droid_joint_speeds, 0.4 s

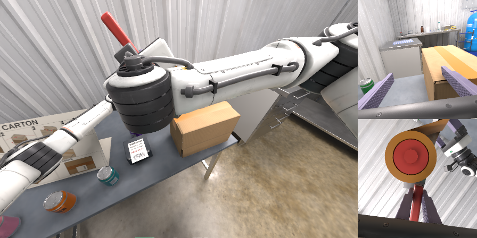R joints 104 5 -87 116 23 -94 -115, 504 112 1246, 95 29 -15, -32 82 -47, 22. L joints 55 28 -53 58 131 -50 -80, 659 49 985, 34 -91 -22, -93 -36 4, 128. Torso joints 395. Base. Head 0 46. Camera 149 0 1365, 70 0 -71, 0 -100 0

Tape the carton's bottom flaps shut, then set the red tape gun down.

[-0.01, 0.00, -0.01, -0.01, -0.01, 0.01, 0.00, 1.00, 0.00, 0.00, 0.00, 0.00, 0.00, 0.00, 0.00, 0.00, 0.000, 0.000, 0.000, 0.000, 0.00, 0.00]
